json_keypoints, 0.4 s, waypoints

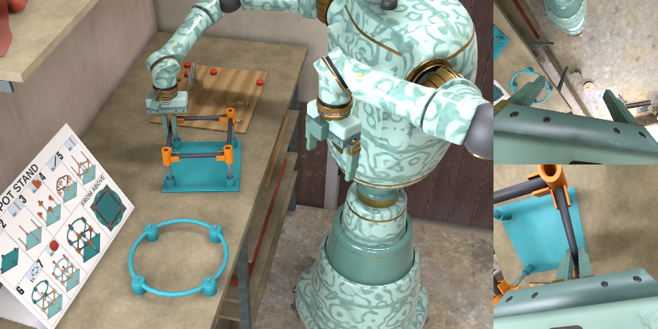R 520 -301 117, 4 10 -99, 93 -38 0, 11. L 312 253 379, 0 0 -100, -23 97 0, 110. Base. Camera 808 1108 1228, -26 -71 -66, -93 37 -4
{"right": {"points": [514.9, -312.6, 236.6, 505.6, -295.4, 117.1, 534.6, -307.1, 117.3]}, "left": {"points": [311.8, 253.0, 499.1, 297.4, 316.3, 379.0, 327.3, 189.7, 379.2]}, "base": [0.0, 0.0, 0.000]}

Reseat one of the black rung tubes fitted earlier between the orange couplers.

{"right": {"points": [513.5, -317.2, 236.0, 509.2, -301.5, 116.7, 528.1, -309.1, 116.8]}, "left": {"points": [312.2, 252.7, 499.2, 297.7, 315.9, 379.1, 327.6, 189.4, 379.2]}}
